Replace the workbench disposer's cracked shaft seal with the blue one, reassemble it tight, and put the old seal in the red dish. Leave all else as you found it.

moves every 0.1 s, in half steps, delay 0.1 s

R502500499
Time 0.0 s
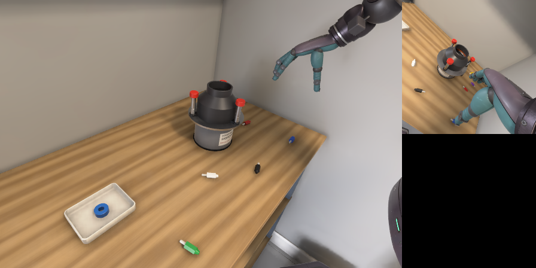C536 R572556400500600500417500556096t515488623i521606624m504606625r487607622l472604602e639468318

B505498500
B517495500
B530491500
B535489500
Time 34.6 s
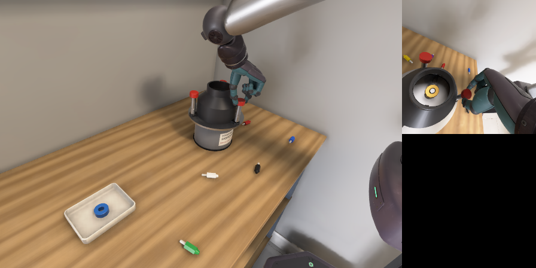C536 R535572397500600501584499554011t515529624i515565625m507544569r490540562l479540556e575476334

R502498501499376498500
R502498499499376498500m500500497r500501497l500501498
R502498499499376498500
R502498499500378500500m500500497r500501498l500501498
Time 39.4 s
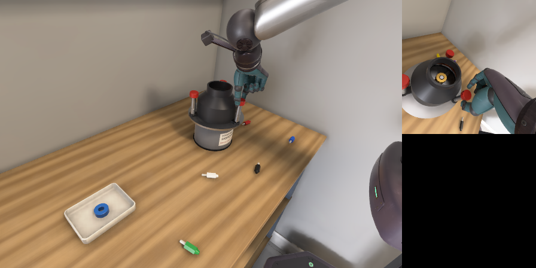C536 R535572397500600502560498580020t515522624i515571625m506543574r490540566l478539559e583470330

R502502499499628502500
R502502499499622502500
R502502499498588501500
R502502499496546501500
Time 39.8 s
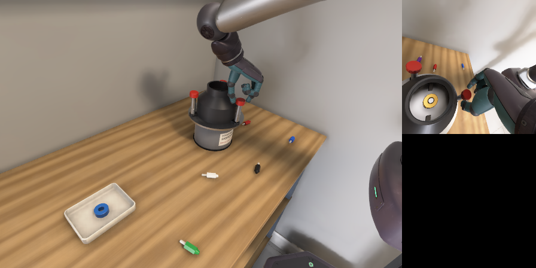C536 R535572397501600503599498516020t515522624i515571625m506543574r490540566l478539559e569481335

hold
hold
hold
R502500501500500500500
hold
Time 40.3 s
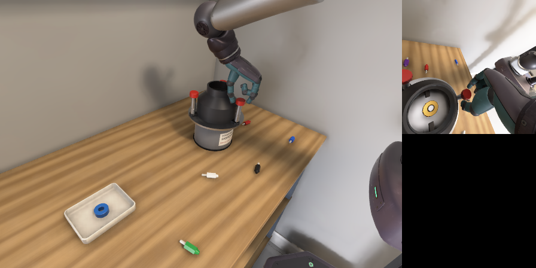C536 R535572397501600501600499504020t515522624i515571625m506543574r490540566l478539559e566484338

Rt500510500i500490500
R504500499500498500500t500512500i500489500
Rt500506500i500493500
R504500499500496500500t501504498i501496498r500500499
R504500499500492500500t501510496i501490496m500500497r500500497l501500498
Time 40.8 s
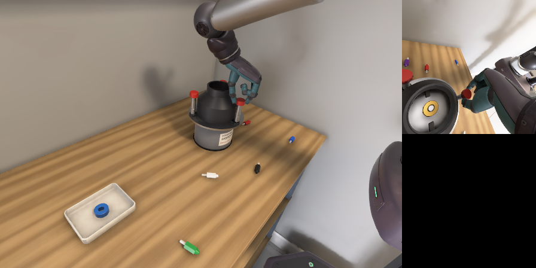C536 R535572397501600502600499505012t515528625i515566626m506544574r490540566l478539559e566484338

R504500499500482500500t501517495i502485495
R504498501500460500500m500500497r500500497l501500497
R504498501498426501500m500500497r500500497
R504498501498398501500m500500497r500500497l500500498
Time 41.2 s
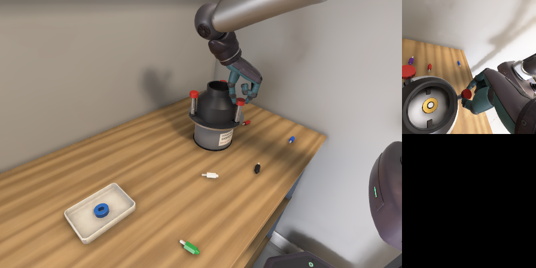C536 R535572397501600502599498516011t516528624i515564625m506544571r490540563l479540557e567482336

R504498501499382498500m500500497r500500497l500500498
R504498501499376498500m500500497r500500497l500501498
R502498499499376498500
R504498501499376498500m500500497r500501497l500501498
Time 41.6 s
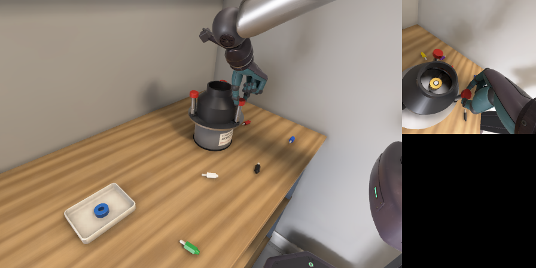C536 R535572397501600501567499574011t516528624i515564625m506544568r490540560l479540554e578473330

R504498499499376498500
R504498499499376498500t500516495m500500497l500501498
R504500499498376501500
R504500499498388501500i502485495m500501498r499501499
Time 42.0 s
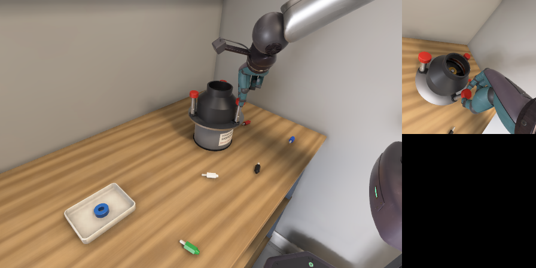C536 R535572397502600501497499600010t516529624i515565625m506544565r490541557l478541552e594464329

R504498501500414500500
R504500501500436500500
R504500501500450500500t499514496i503484495r500502499
R504500501498452501500
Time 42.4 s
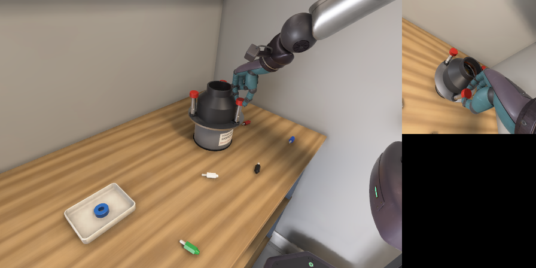C536 R535572397502600501442500582011t516530624i515566625m506545563r490541556l478542551e605461335

R504500501498454501500
R504500501498454501500e545502561
R504500501498454501500
R504500499498454501500e546510567
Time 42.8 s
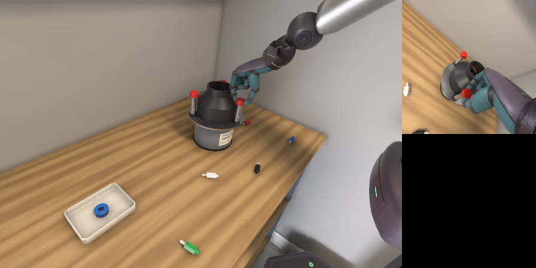C536 R535572397501600502421500561011t516530624i516566625m506545563r490543556l478542551e612461345

R504500499498454501500
R502500499498454501500e546518567
R502500499498440499500
R502500499498422499500e561546606
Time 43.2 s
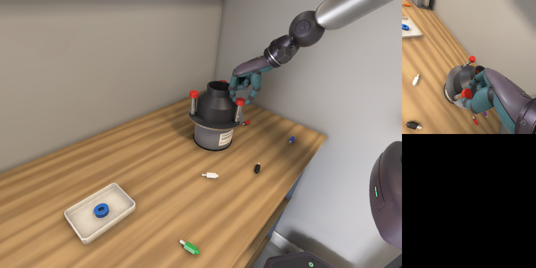C536 R535572397501600502407500536011t515530624i516566625m506545563r490543556l478542551e620463356

R504494501498420501500
R504480501499446502500
R502466501
R501456498
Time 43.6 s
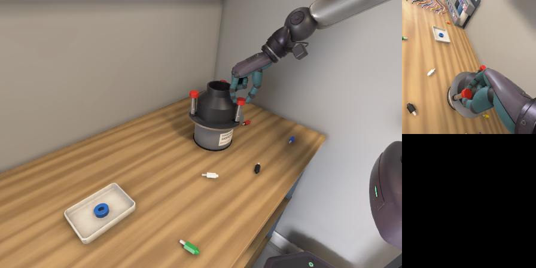C536 R536571397501600502400501494011t515529624i516565625m506545563r490543556l478542551e630470372

R501460498
hold
R500490500
hold
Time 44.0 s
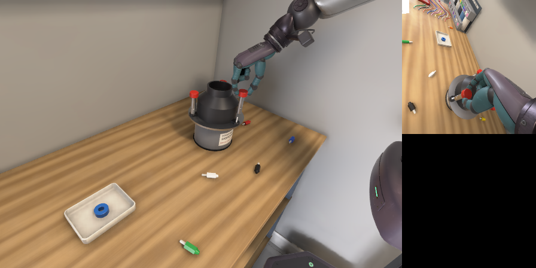C536 R536565397501600502400501492011t514529624i516565625m506545563r490543556l478542551e632469369

hold
hold
R505478497500506500500
R509462496500516500500
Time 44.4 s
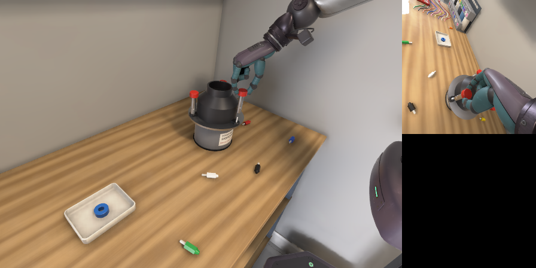C536 R535564397501600502400501492011t514529624i516565625m506545563r490543556l478542551e631469369

R521470493498542501500
R530498490499566502500
R535522491499574502500
R533532491501570502500
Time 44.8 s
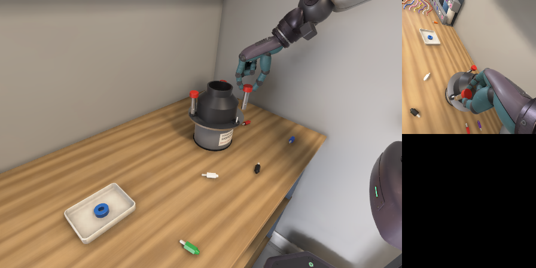C536 R539561396500600501402500520011t514529624i516565625m506545563r490543556l478542551e631463357

R530536494501564502500
R528534495501558502500
R521528494501546502500t502515495e466494455
R517522495501538502500e471496466
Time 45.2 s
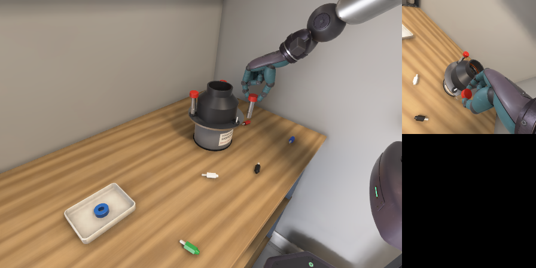C536 R543567395500600501415499552011t514529624i516565625m506545563r490543556l478542551e624459344

R516520498500532500500e472498472
R515520496500532500500e468498471
R515522496500532500500e465500470
R515520496501532502500e463502470
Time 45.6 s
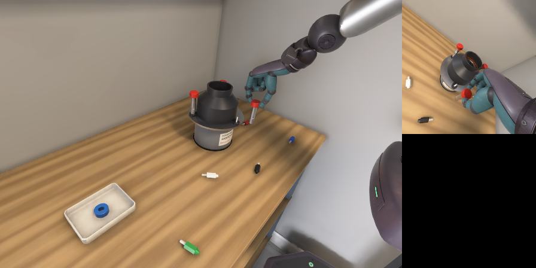C536 R546572394499600501430499571011t515529624i516565625m506545563r490543556l478542551e619459338

R518522497501534502500e461504469
R520526497502540501500e455506468
R522532496502546501500e448508468
R522534496502550501500e445512471
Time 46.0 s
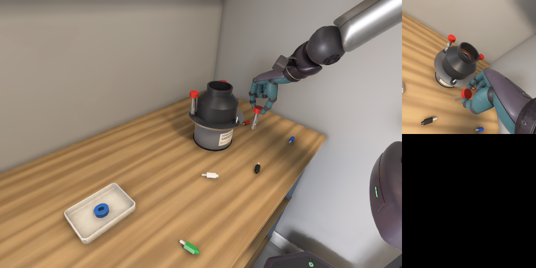C536 R549577394499600501447498585011t515529624i516565625m506545563r490543556l478542551e612459333

R524536496501552502500e443514478
R528550495502564501500e424522478
R535570493503576503500e400536480
R529584492503566503500e385548480
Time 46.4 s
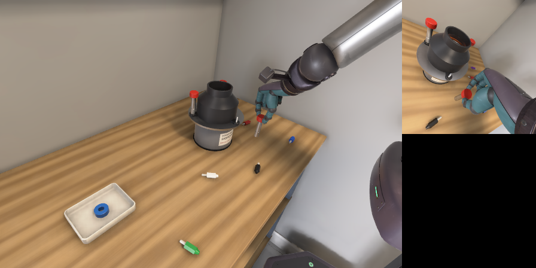C536 R554585393498600502480497598011t515529624i516565625m506545563r490543556l478542551e601462328

R520586497501542502500
R510572499500518500500
R506556500500506500500
R504534499
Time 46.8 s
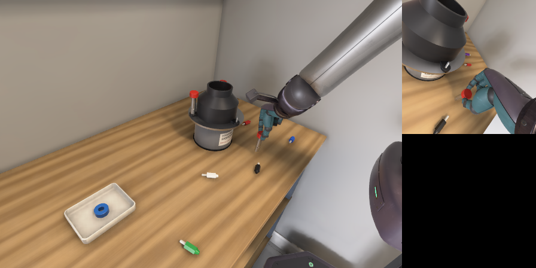C536 R556599392498600504505496600011t515529624i516565625m506545563r490543556l478542551e581471325

hold
hold
hold
Rt502513497i501487497
Rt501505499i501495499
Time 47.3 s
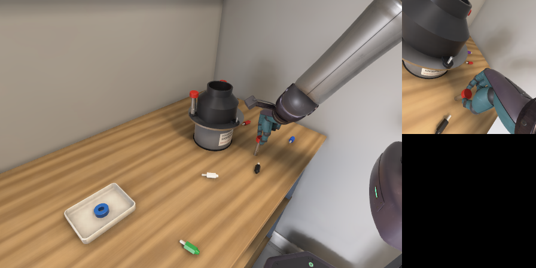C536 R557602392498600504505496600011t515529624i516565625m506545563r490543556l478542551e575475322

Rt500499500i500501500
R502500501t500497500i501503500
Rt499495500i500504500
Rt500493500i500506500m500499504r500498504l500499502
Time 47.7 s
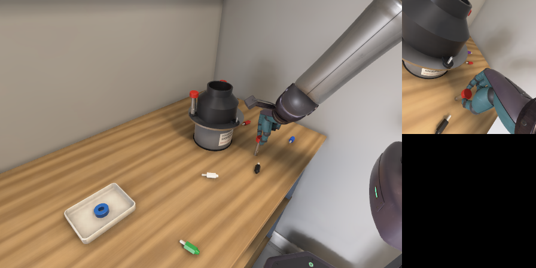C536 R557602392498600504505496600014t515527624i516567625m506545563r490543556l478542551e575475322

Ri499504500m500499506r500499504l501497503
Rr500498507l501498505
Rm500500506l500499503
Ri500501500m500500506r500500504l500500502
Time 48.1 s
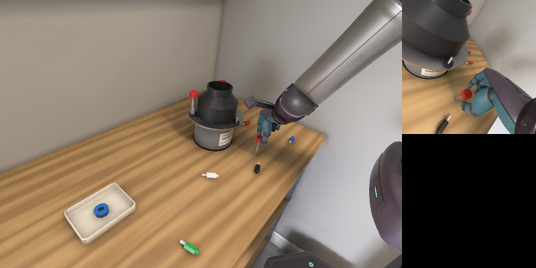C536 R557602392498600504505496600022t515521624i515572625m506544568r490541560l479539554e575475322

R504496499r500500502l500500502
R502480499r500500502l501499502
R502458501m500500501l501500502
R494430510501508502500r500500502l501500502
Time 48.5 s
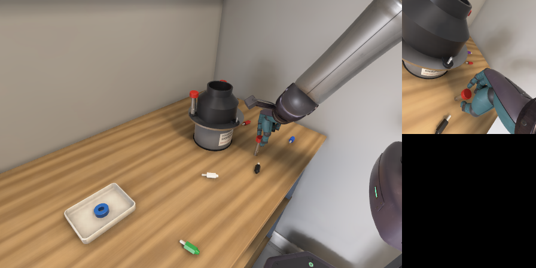C536 R557602392498600504505496600023t515520624i515573625m506544573r490541564l478539557e576474323

R485410522500520500500
R471402539500534500500l500500501
R460402552498546499500r500499500
R452404560498554501500
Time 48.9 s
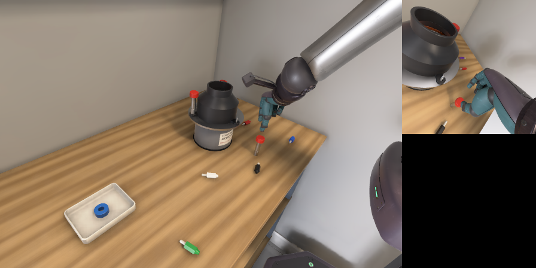C536 R554587396498600505516496599023t515520624i515573625m506543574r490541566l479539559e590466328

R448406563498556501500
R448406563498558501500
R449408565498558501500
R443424575498566501500
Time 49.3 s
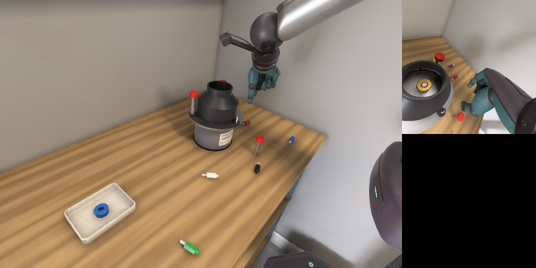C536 R544570407500600504548497588023t515520624i515573625m506543574r490540566l479539559e589467333

R437448584498572501500
R434478587498574501500
R436502587498572501500
R448524571499560502500
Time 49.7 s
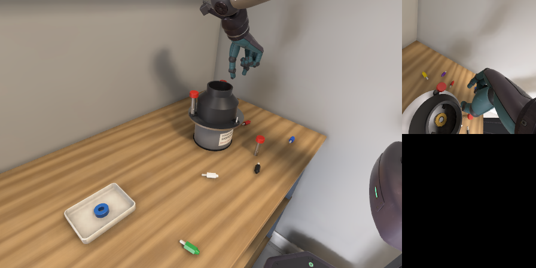C536 R533559421501600502580498560023t515520624i515573625m506543574r490540566l479539559e573479343

R465540550501542502500
R482540527501524502500
R495524512
R499508504
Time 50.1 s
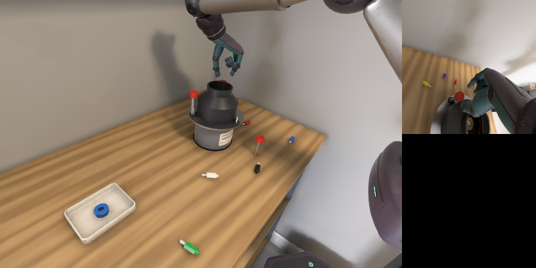C536 R525565431501600501594498533023t515520624i515573625m506543574r490540566l479539559e561497357

hold
hold
R502512499
R502524499
